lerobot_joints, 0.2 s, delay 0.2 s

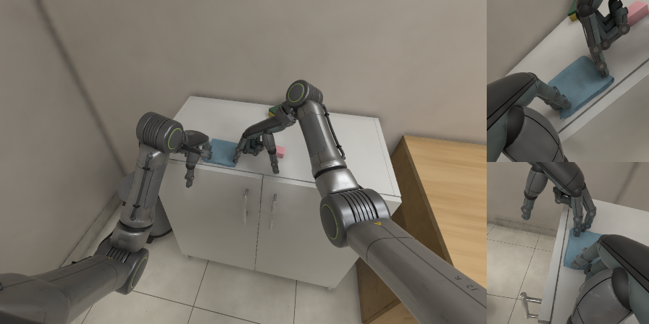R joints 60 -9 56 41 -102 -36, 663 100 22, -36 -1 -93, 21 97 -9, 83, tips 18 -13 147, 19 124 148, 8 52 89, -12 48 79, -25 46 71. L joints 26 14 121 12 -108 8, 617 268 20, 1 5 -100, -100 9 -1, 114, tips 18 13 147, 27 -113 151, 7 -124 149, -12 -48 79, -25 -47 70. Torso joints 630. Head 13 45. Camera 135 19 561, 69 15 -71, 22 -98 0
{"right_j1.pos": 59.6, "right_j2.pos": -8.5, "right_j3.pos": 55.8, "right_j4.pos": 40.7, "right_j5.pos": -102.1, "right_j6.pos": -35.8, "right_grip.pos": 73, "right_thumb_x.pos": 18.0, "right_thumb_y.pos": -12.8, "right_thumb_z.pos": 146.9, "right_index_x.pos": 18.6, "right_index_y.pos": 123.9, "right_index_z.pos": 147.7, "right_middle_x.pos": 7.6, "right_middle_y.pos": 52.2, "right_middle_z.pos": 89.0, "right_ring_x.pos": -12.0, "right_ring_y.pos": 47.6, "right_ring_z.pos": 78.9, "right_little_x.pos": -25.2, "right_little_y.pos": 46.1, "right_little_z.pos": 71.4, "left_j1.pos": 26.0, "left_j2.pos": 13.9, "left_j3.pos": 121.5, "left_j4.pos": 11.5, "left_j5.pos": -108.1, "left_j6.pos": 7.8, "left_grip.pos": 100, "left_thumb_x.pos": 18.0, "left_thumb_y.pos": 12.8, "left_thumb_z.pos": 146.6, "left_index_x.pos": 27.3, "left_index_y.pos": -113.2, "left_index_z.pos": 151.3, "left_middle_x.pos": 7.2, "left_middle_y.pos": -124.2, "left_middle_z.pos": 149.1, "left_ring_x.pos": -11.6, "left_ring_y.pos": -48.3, "left_ring_z.pos": 78.9, "left_little_x.pos": -25.3, "left_little_y.pos": -46.9, "left_little_z.pos": 70.4, "t1.pos": 629.7, "pan.pos": 12.6, "tilt.pos": 44.6}

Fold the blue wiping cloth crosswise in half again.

{"right_j1.pos": 61.3, "right_j2.pos": -7.7, "right_j3.pos": 52.3, "right_j4.pos": 41.6, "right_j5.pos": -100.6, "right_j6.pos": -36.9, "right_grip.pos": 73, "right_thumb_x.pos": 17.7, "right_thumb_y.pos": -12.6, "right_thumb_z.pos": 147.0, "right_index_x.pos": 18.4, "right_index_y.pos": 124.4, "right_index_z.pos": 147.8, "right_middle_x.pos": 7.7, "right_middle_y.pos": 52.1, "right_middle_z.pos": 88.9, "right_ring_x.pos": -12.1, "right_ring_y.pos": 48.0, "right_ring_z.pos": 79.3, "right_little_x.pos": -25.3, "right_little_y.pos": 46.3, "right_little_z.pos": 71.8, "left_j1.pos": 27.1, "left_j2.pos": 13.6, "left_j3.pos": 119.4, "left_j4.pos": 11.1, "left_j5.pos": -107.6, "left_j6.pos": 7.4, "left_grip.pos": 99, "left_thumb_x.pos": 18.0, "left_thumb_y.pos": 12.6, "left_thumb_z.pos": 147.0, "left_index_x.pos": 27.9, "left_index_y.pos": -112.3, "left_index_z.pos": 150.8, "left_middle_x.pos": 7.3, "left_middle_y.pos": -124.0, "left_middle_z.pos": 149.1, "left_ring_x.pos": -11.7, "left_ring_y.pos": -48.4, "left_ring_z.pos": 78.9, "left_little_x.pos": -24.9, "left_little_y.pos": -47.0, "left_little_z.pos": 70.0, "t1.pos": 629.4, "pan.pos": 12.6, "tilt.pos": 44.6}
